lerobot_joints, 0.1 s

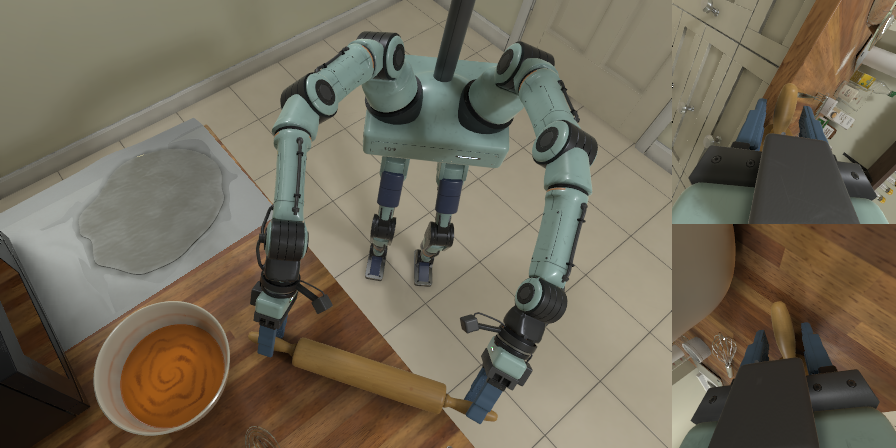R joints 17 53 31 47 -56 52 112, 660 -306 35, 51 -10 -86, -84 16 -52, 46. L joints -1 63 8 43 1 23 64, 729 77 32, 72 -36 -60, 60 -11 79, 46. Torso joints 325. Camera 939 -151 955, -51 -6 -86, -13 99 1
{"right_j1.pos": 17.2, "right_j2.pos": 53.3, "right_j3.pos": 30.7, "right_j4.pos": 46.9, "right_j5.pos": -56.3, "right_j6.pos": 51.9, "right_j7.pos": 111.8, "right_grip.pos": 49, "left_j1.pos": -1.4, "left_j2.pos": 62.6, "left_j3.pos": 8.3, "left_j4.pos": 42.8, "left_j5.pos": 0.5, "left_j6.pos": 23.4, "left_j7.pos": 63.7, "left_grip.pos": 49, "t1.pos": 325.3}

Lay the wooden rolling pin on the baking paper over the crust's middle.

{"right_j1.pos": 17.2, "right_j2.pos": 53.8, "right_j3.pos": 30.6, "right_j4.pos": 46.4, "right_j5.pos": -56.4, "right_j6.pos": 51.7, "right_j7.pos": 111.6, "right_grip.pos": 49, "left_j1.pos": -1.5, "left_j2.pos": 63.4, "left_j3.pos": 8.3, "left_j4.pos": 41.6, "left_j5.pos": 0.5, "left_j6.pos": 23.7, "left_j7.pos": 63.6, "left_grip.pos": 49, "t1.pos": 325.3}
